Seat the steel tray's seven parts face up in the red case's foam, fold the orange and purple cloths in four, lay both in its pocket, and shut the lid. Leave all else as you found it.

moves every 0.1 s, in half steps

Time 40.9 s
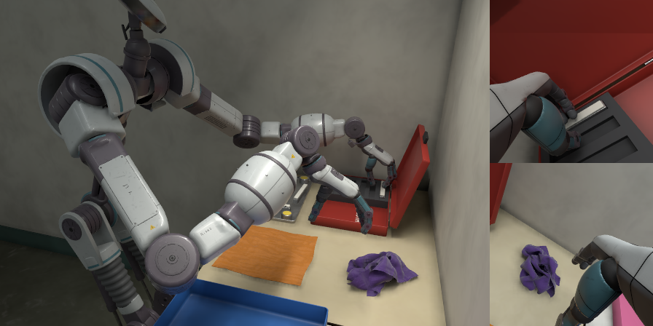C522 R564646505500600500594500467119t521486652i530630654m506630655e460637442 L637682642502600498406502534025t521465653i530421654m506420654e501638675

L500504500503500503500i500497501
L501504502m500499501
hold
Lt500501500i500496501m500498501
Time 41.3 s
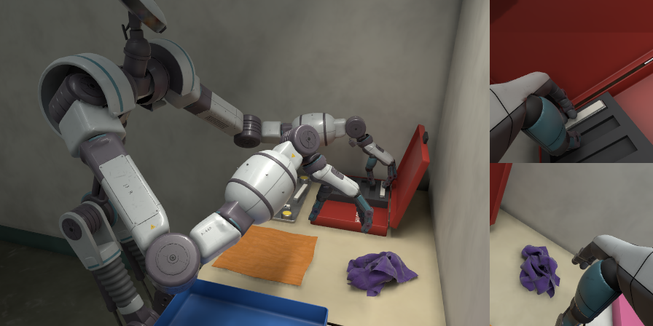C522 R564645505500600500594500467119t521486652i530630654m506630655e460637442 L636682642501600499406501534025t521465653i530420654m506419655e502637674

L500498500503500501500
L496490499i499495501
L492478500
L484466503i500500499m500500499
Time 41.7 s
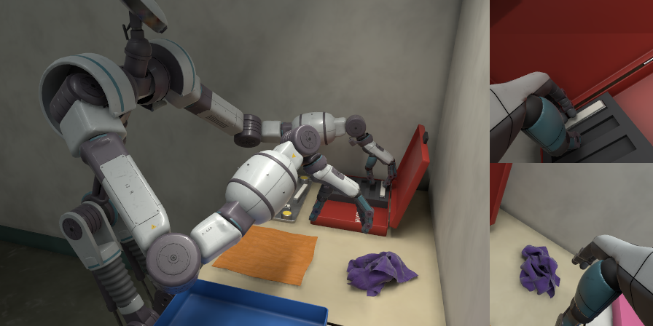C522 R565646505500600500594500467119t521486652i530630654m506630655e460637442 L636681643500600500406500534029t521466653i529415655m505417655e501637676

R498500501 L470468503i500502499
L453482504
L433496506500502500500
L420498506i500501500
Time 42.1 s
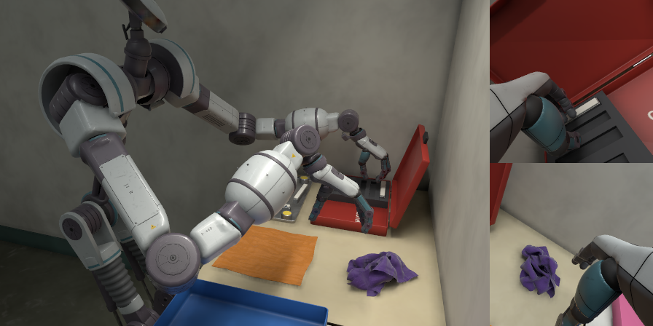C522 R564646505500600500594500467119t521486652i530630654m506630655e460637442 L627676643501600501406500535028t521466653i529417654m505417654e494637683

L408498506
L399498506
L393498506498502501500
L392500504497502499500
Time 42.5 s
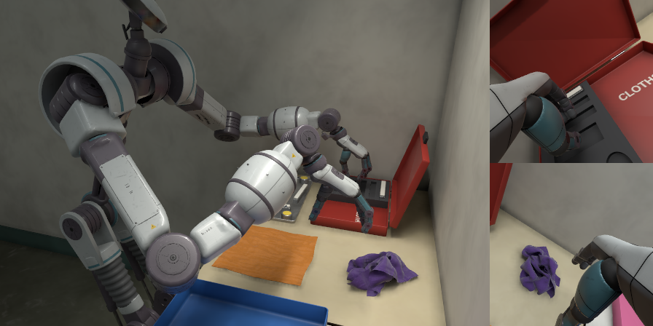C522 R564646505500600500594500467119t521486652i530630654m506630655e460637442 L607675645502600501406501535028t521466653i530418654m505417654e477637695

L396500503
L400502502500502500500
L402504501e413500531
L399508500498504501500e409504524
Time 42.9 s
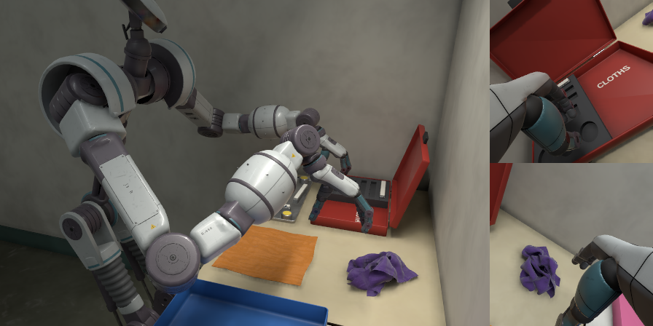C522 R564646505500600500594500467119t521486652i530630654m506630655e460637442 L587675645503600500407503536028t521466653i530418654m505417654e459636704

L399512498498504501500e407506516
L400518495498504501500
L408522495500504500500
L419530496500504500500
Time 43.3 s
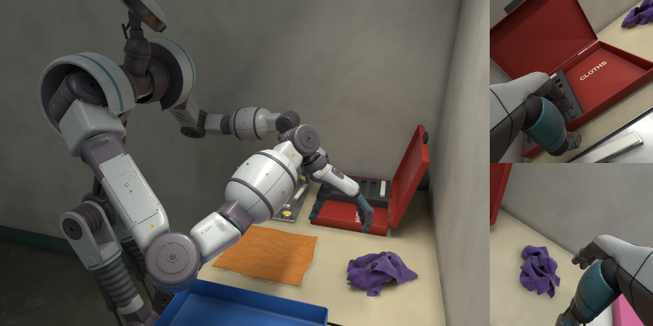C522 R564646505500600500594500467119t521486652i530630654m506630655e460637442 L567678645504600499408504539028t521466653i530418654m505417654e440638706

L439532498
L458536500
L477532501
L488526502
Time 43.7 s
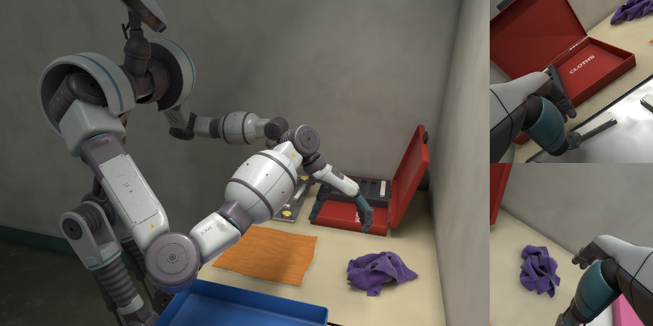C522 R564646505500600500594500467119t521486652i530630654m506630655e460637442 L557685645505600499408505540028t521466653i530418654m505417654e429640706

L494516502
hold
hold
hold
L499504498
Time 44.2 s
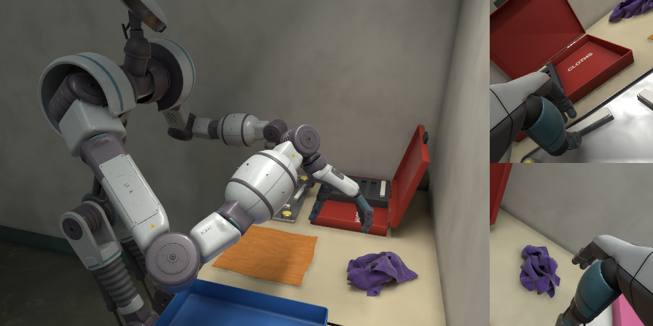C522 R564646505500600500594500467119t521486652i530630654m506630655e460637442 L557686645504600499408504540028t521466653i530418654m505417654e428640705

L499510498t500497500i500502500m500501500
L499516498498500501500t500500501i500501500
L499520498t500497500i500502500
L499518498t500501500i500499500
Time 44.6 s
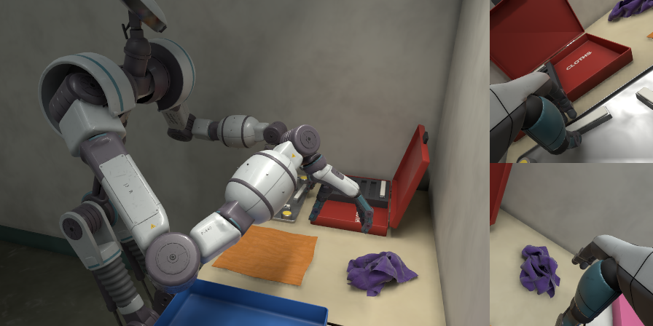C522 R564646505500600500594500467119t521486652i530630654m506630655e460637442 L556689644504600498408504540026t521465653i529419654m506418654e428641705

L500514500
hold
L500504500
hold
hold
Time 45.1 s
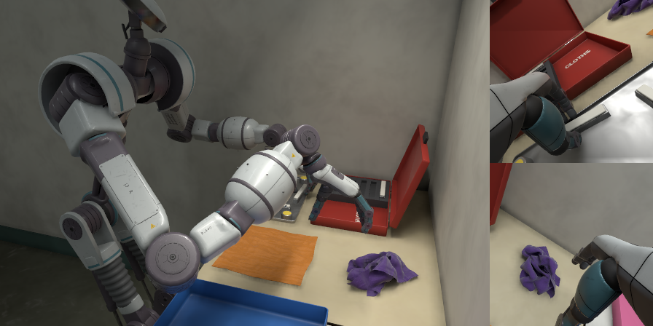C522 R564646505500600500594500467119t521486652i530630654m506630655e460637442 L556691644504600498408505540027t521465653i529418654m506418654e428641704

Lt500498500i500501500m500501500
Lt500495500i500504500m500504500
Lm500504500
Lt500496500i500504500m500504500
Lt500496500i500504500m500505500
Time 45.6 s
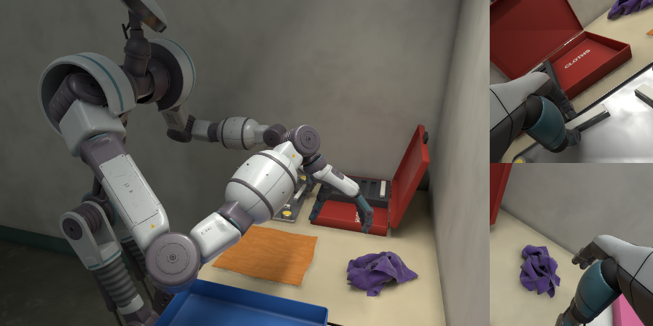C522 R564646505500600500594500467119t521486652i530630654m506630655e460637442 L556691644504600498408504540018t521461653i529422654m506422654e427641704

Lt500501500i500504500m501500500
Lt500499500i501500500
Lt501492498i500503499m500502499
Lt501484495i500507497m500505498
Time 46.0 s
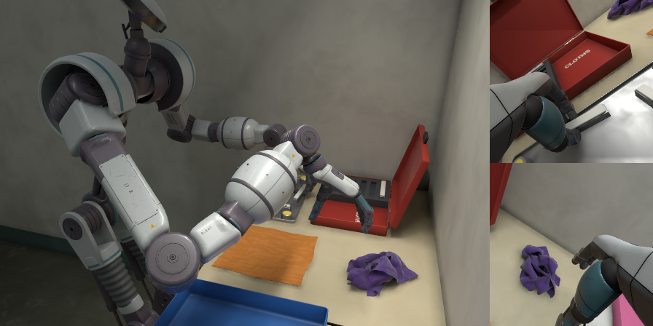C522 R564646505500600500594500467119t521486652i530630654m506630655e460637442 L556691644504600498408504540017t522460653i530423654m506423654e428641704

Lt502481494i500511497m500507498
Li500511496
hold
Li499511496
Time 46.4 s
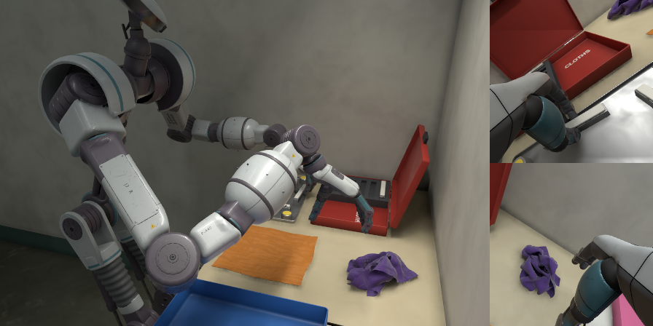C522 R564646505500600500594500467119t521486652i530630654m506630655e460637442 L556691644504600498408504540015t522459653i530424654m506423654e428641704

hold
hold
L500492500
L500480500
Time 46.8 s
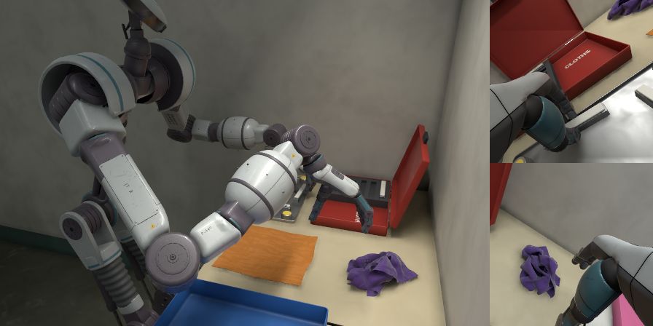C522 R564646505500600500594500467119t521486652i530630654m506630655e460637442 L556690644504600498408504540015t522459653i529424654m506424654e428641704

L503464501
L505454503
L509454503
L518460505
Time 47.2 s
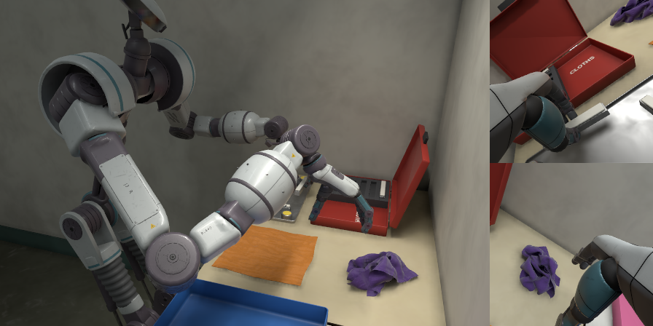C522 R564646505500600500594500467119t521486652i530630654m506630655e460637442 L558682645504600498408504540015t522459653i529424654m506424654e430639706

L539468505
L562474504
L582478502500498500500
L593482503500496500500e589498491
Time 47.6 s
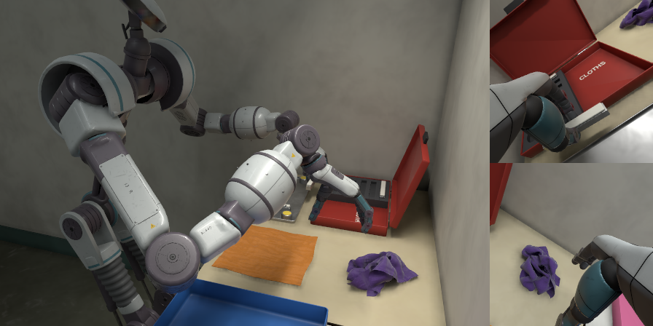C522 R564646505500600500594500467119t521486652i530630654m506630655e460637442 L571677645504600498408504539015t522459653i529424654m506424654e441636707

L599486501e591502484
L599492501500496500500
L596492499
L590496499499498498500
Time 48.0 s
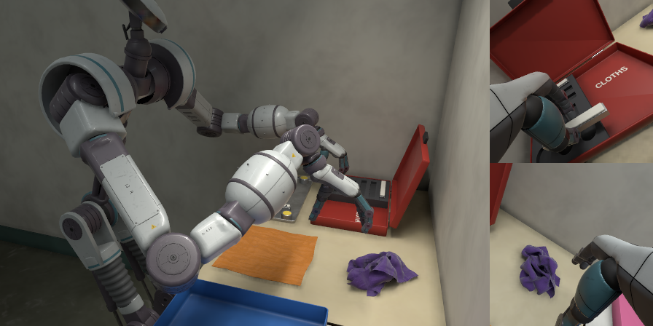C522 R564646505500600500594500467119t521486652i530630654m506630655e460637442 L590675645503600498407503537015t522459653i529424654m506424654e460636704

L588500500499498498500
L588502500
L588504500499498498500
L588504500
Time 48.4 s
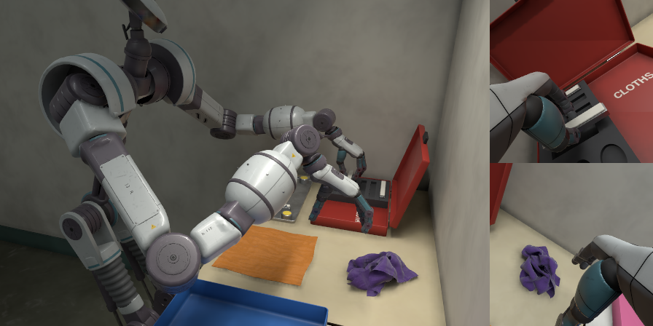C522 R564646505500600500594500467119t521486652i530630654m506630655e460637442 L608676645503600498407503536015t522459653i529424654m506424654e475636697

L585506499501498497500t500483495m500507497
L583506497501498497500
L576508495
L565510494
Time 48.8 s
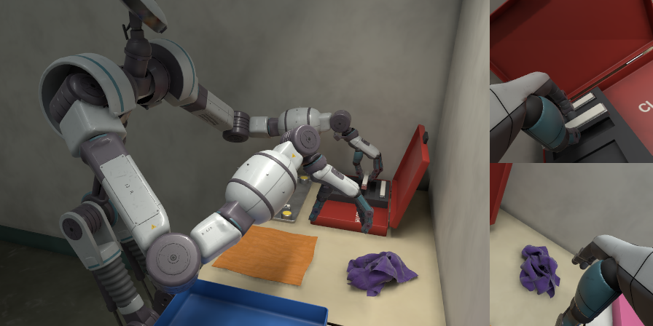C522 R564646505500600500594500467119t521486652i530630654m506630655e460637442 L625677645503600498406503535015t521459653i529424654m506424654e489636688

L551518495
L536524495
L520524496
L510518499
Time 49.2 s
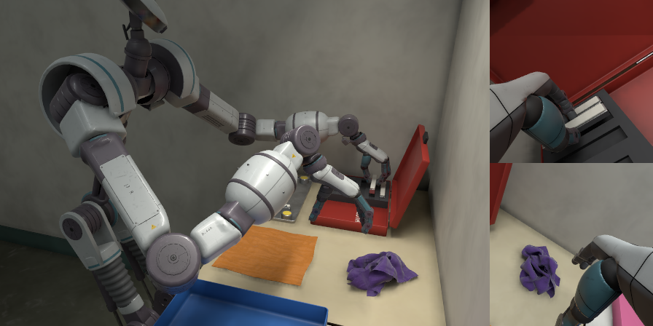C522 R564646505500600500594500467119t521486652i530630654m506630655e460637442 L631681644503600498406504535015t521459653i529424654m506424654e496637681

L504510499
hold
hold
hold
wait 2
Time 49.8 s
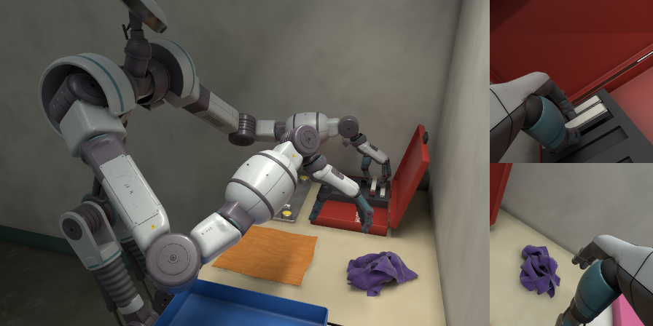C522 R564646505500600500594500467119t521486652i530630654m506630655e460637442 L632682644504600499406504535015t521459653i529424654m506424654e496637681

L498500501500498500500
L498502501
L497504499
L497504499
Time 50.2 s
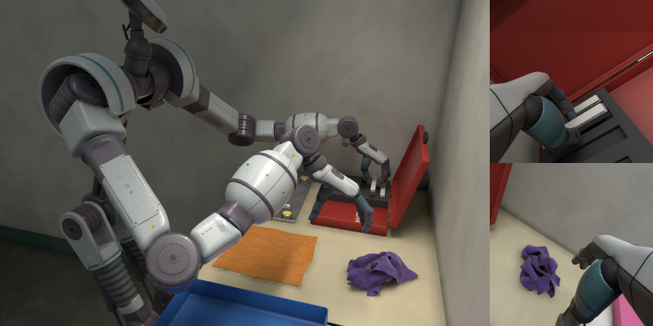C522 R564646505500600500594500467119t521486652i530630654m506630655e460637442 L631682644504600499406504534015t521459653i529424654m506424654e496638681

L497506499
L498506501
L498508501
L500510500
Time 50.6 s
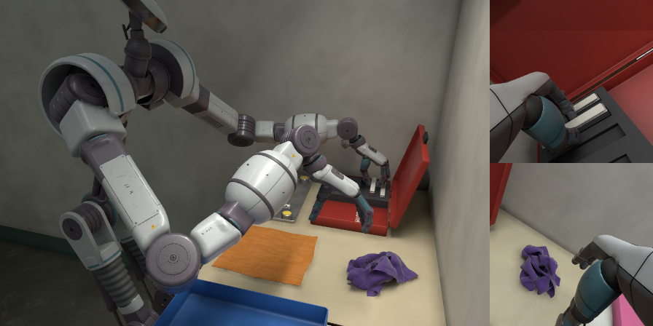C522 R564646505500600500594500467119t521486652i530630654m506630655e460637442 L631684644504600499406504534015t521459653i529424654m506424654e495638681

L500510500
L500514500
L500514500
L500512500
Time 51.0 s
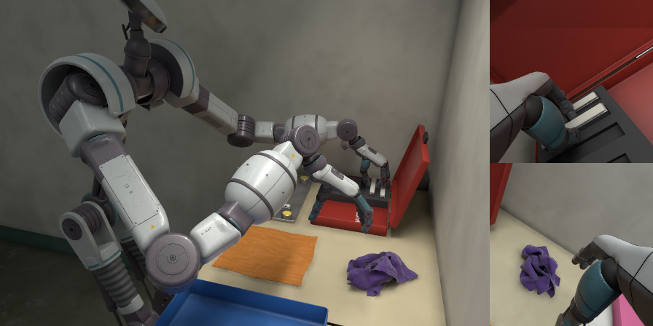C522 R564646505500600500594500467119t521486652i530630654m506630655e460637442 L631685644504600499406505534014t521459653i529424654m506424654e495638680

L500500500
hold
hold
hold
hold
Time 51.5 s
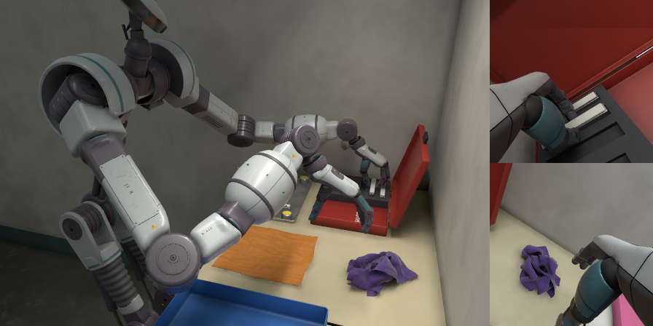C522 R564646505500600500594500467119t521486652i530630654m506630655e460637442 L631685644504600499406504534015t521459653i529424654m506424654e495638680

hold
Lt500487496i500507498m500504498
L500500500t500496499i500502499m500501499
Lt500501500i500499500m500499500
hold
L500500500t500501500i500499500m500499500
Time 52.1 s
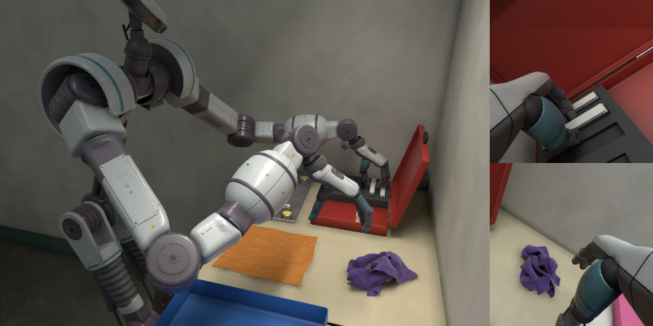C522 R564646505500600500594500467119t521486652i530630654m506630655e460637442 L631685644504600499406504534018t521461653i529423654m506424654e495638680

Li500499500m500498500
Lt500502500i500497500m500497500
Li500498500m500497500
Li500499500m500497501
L500500500i500501500m500497501
L498500501i500502500m500497501
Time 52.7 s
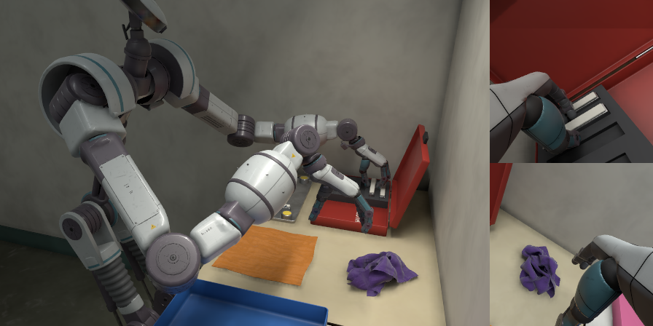C522 R564646505500600500594500467119t521486652i530630654m506630655e460637442 L631685644504600499406504534022t521464653i529421654m506422653e495638681

Lm500497501
hold
hold
L500498500
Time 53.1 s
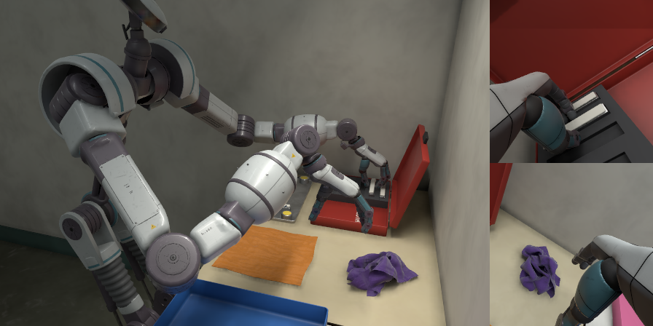C522 R564646505500600500594500467119t521486652i530630654m506630655e460637442 L630684644504600499406504534022t521463653i529422654m506420654e494638681

L502496499
L502490499501500502500
L500486500m500501500
L500482500501500502500m500502500
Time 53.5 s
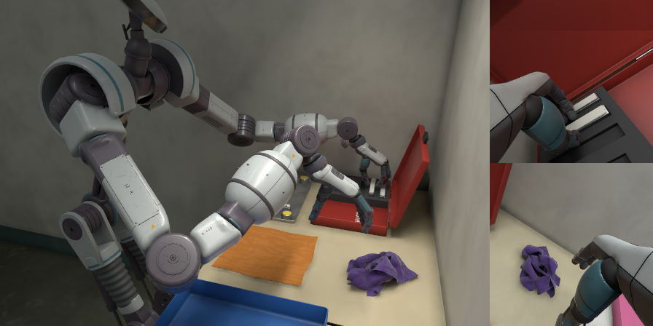C522 R564646505500600500594500467119t521486652i530630654m506630655e460637442 L631683644503600499406504534022t521464653i529422654m506419654e495638681

L500484500501500502500t500501500i500499500
L500488500i500498501m500501500
L500494500501500502500m500499500
L500498500m500499500
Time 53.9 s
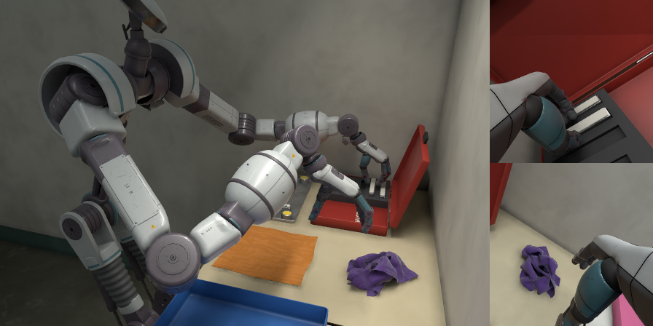C522 R564646505500600500594500467119t521486652i530630654m506630655e460637442 L631680644502600499406502534023t521464653i529421655m506420654e496637681

hold
hold
L496498499501500502500
L490498501501500504500
L484498503
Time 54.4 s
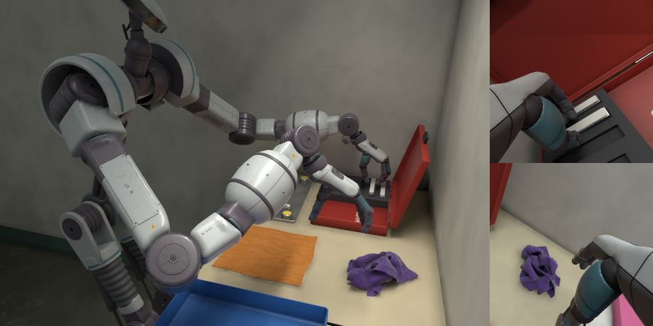C522 R564646505500600500594500467119t521486652i530630654m506630655e460637442 L630680644501600500406501534024t521464653i529420655m506420654e496636682

L482500503501500502500
L485502505
L489502504
L492504502i501499500
